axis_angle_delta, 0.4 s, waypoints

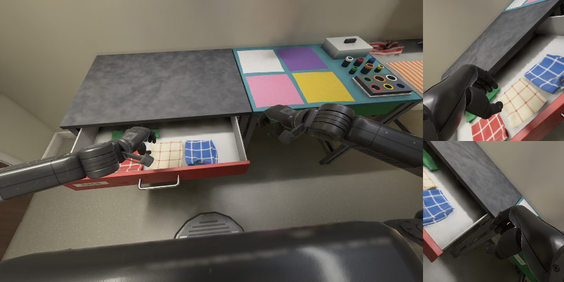R 402 -234 953, 16 6 -99, 91 38 17, 30, tips 15 24 124, 21 69 125, 4 69 125, -12 69 122, -27 71 110. L 398 194 903, 21 -5 -98, -95 23 -21, 29, tips 15 -24 124, 21 -68 125, 4 -69 125, -12 -69 122, -28 -71 109. Base. Head -5 56. Camera 71 -5 1412, 54 -5 -84, -9 -100 0

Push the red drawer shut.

right position: -0.1 -0.1 0.0; rotation: 0.64 -0.76 0.09 0.1; gripper: 3.0; thumb: 0.0 0.0 0.0; index: 0.0 0.0 0.0; middle: 0.0 0.0 0.0; ring: -0.1 -0.1 -0.1; little: 0.0 0.0 0.0
left position: -0.1 -0.1 0.1; rotation: 0.74 -0.64 0.20 0.1; gripper: 2.9; thumb: 0.0 0.0 0.0; index: 0.0 0.0 0.0; middle: 0.0 0.0 0.0; little: 0.0 0.0 0.0
base: 0.0 0.0 0.0
head: 0.2 0.0
